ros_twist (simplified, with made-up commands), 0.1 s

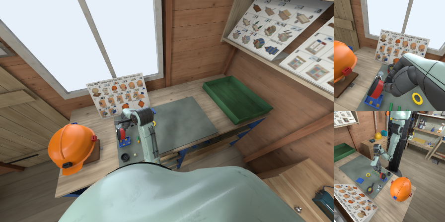R 523 -42 201, 12 43 -89, 96 -27 0, 3, tips 21 39 149, 22 69 150, 8 53 81, -13 50 72. Base. Head -36 52. Camera 91 -44 780, 50 -36 -78, -59 -81 0

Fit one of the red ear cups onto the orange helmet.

twist: {linear: {x: 0.063, y: 0.197, z: -0.015}, angular: {x: -0.25, y: 0.04, z: 0.00}}
gripper: {position: 0.000}
thumb: {thumb_x: 0.000, thumb_y: 0.000, thumb_z: 0.000}
index: {index_x: 0.000, index_y: 0.000, index_z: 0.000}
middle: {middle_x: 0.000, middle_y: 0.000, middle_z: 0.000}
ring: {ring_x: 0.000, ring_y: 0.000, ring_z: 0.000}
cmd_vel: {linear: {x: 0.000, y: 0.000}, angular: {z: 0.00}}
head: {pan: 0.00, tilt: 0.00}
